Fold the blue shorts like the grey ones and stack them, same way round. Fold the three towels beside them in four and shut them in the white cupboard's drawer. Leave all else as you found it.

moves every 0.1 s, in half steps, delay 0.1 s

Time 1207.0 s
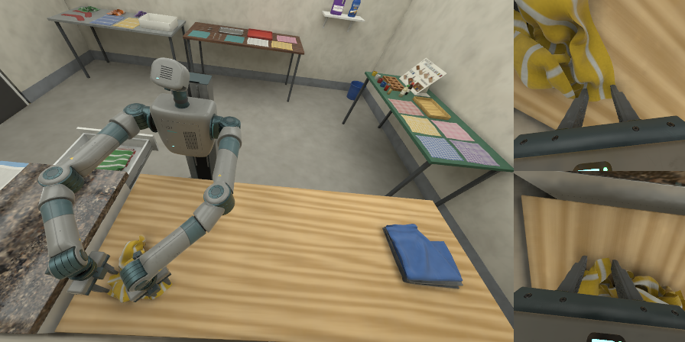C550 R371737286500600496508504600053e327665362 L423737281500600500574500567049e479658345

R499504497
hold
hold
L501506503500500500494
hold
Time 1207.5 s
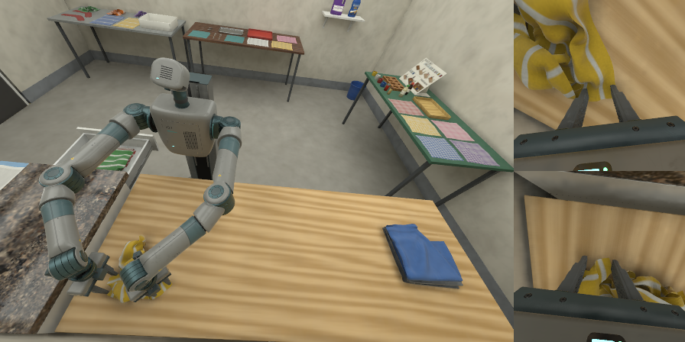C550 R371737285499600496507504600053e328665362 L423737281500600500574500567049e479658345

L501508503
hold
L501506503501500498495
hold
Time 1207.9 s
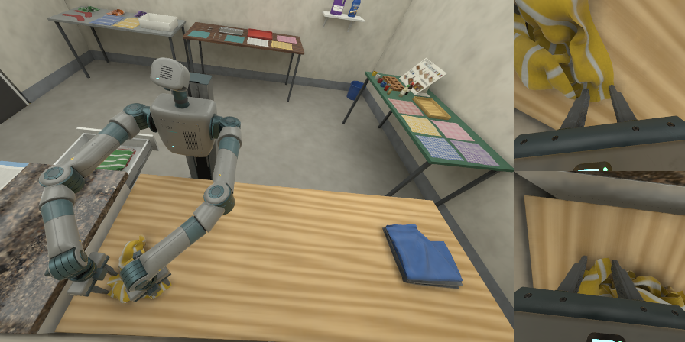C550 R371737285499600496507504600053e328665362 L423737281500600500574500567043e479658345

L501508503500502500494
L501508503500500500500
L501506503500500500496
hold
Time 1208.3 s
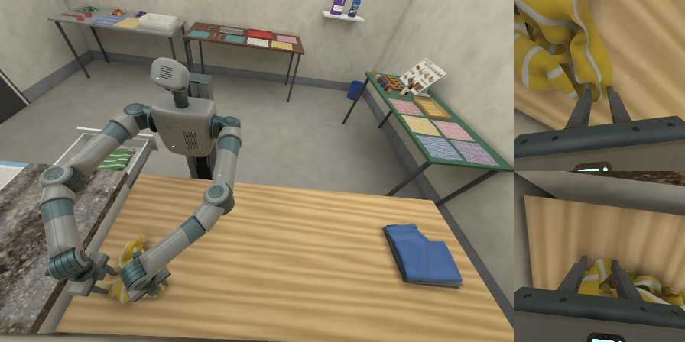C550 R371737285499600496507504600053e328665362 L423737281500600500575500566033e479658345

L501506503500500500494
hold
L501506503502500501495
hold
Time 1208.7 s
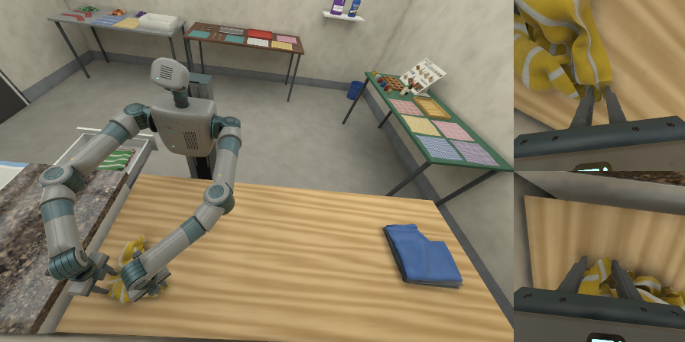C550 R371737285499600496507504600053e328665362 L423737281500600499575500567024e479658345

L501508503501500498495
hold
L503506503501500498495
hold
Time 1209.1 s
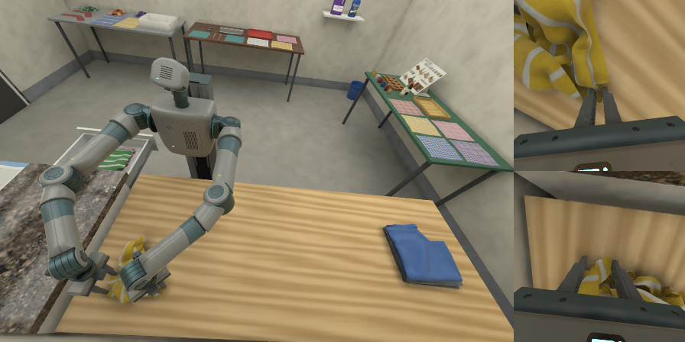C550 R371737285499600496507504600053e328665362 L423737281500600500575500567015e479658345

L503508503502500501497
hold
L503508503500500500495
hold
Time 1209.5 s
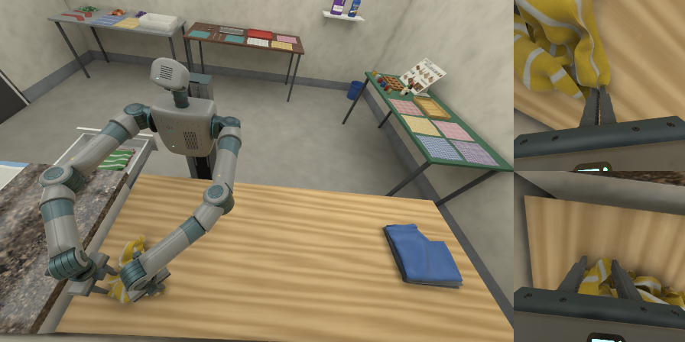C550 R371737285499600496507504600053e328665362 L423737281500600500575500567004e479658345

hold
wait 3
L501494503
L501478503
L501458503502502501500
